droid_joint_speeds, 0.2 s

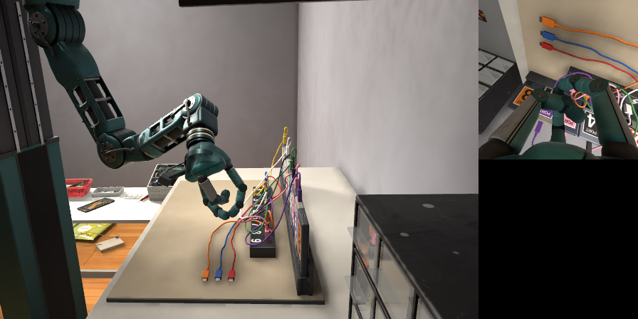R joints 10 21 99 -44 -90 -98, 561 -178 114, 41 -16 -90, 12 99 -12, 15, tips 0 29 103, 8 5 144, -8 5 144. Torso joints 731. Base. Camera 759 -858 436, -23 93 -27, 97 24 -3

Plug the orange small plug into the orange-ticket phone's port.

[-0.02, 0.07, -0.25, -0.37, 0.14, -0.45, 0.90, 0.000, -0.005, 0.003, 0.006, 0.003, 0.005, -0.003, 0.000, 0.008, 0.000, 0.000, 0.000, 0.00]
